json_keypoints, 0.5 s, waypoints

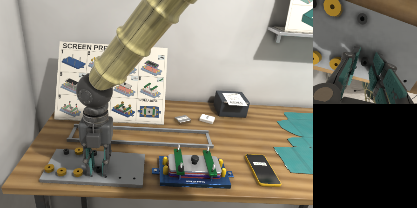R 738 78 34, -1 0 -100, -49 -87 0, 29. Base. Camera 172 249 533, 76 -47 -46, -49 -87 7
{"arm": {"points": [738.9, 77.5, 154.3, 750.3, 99.4, 34.3, 726.3, 56.3, 34.3]}, "base": [0.0, 0.0, 0.000]}

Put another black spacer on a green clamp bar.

{"arm": {"points": [739.1, 77.6, 154.5, 744.5, 89.4, 34.5, 731.7, 66.4, 34.5]}, "base": [0.2, 0.0, 0.001]}
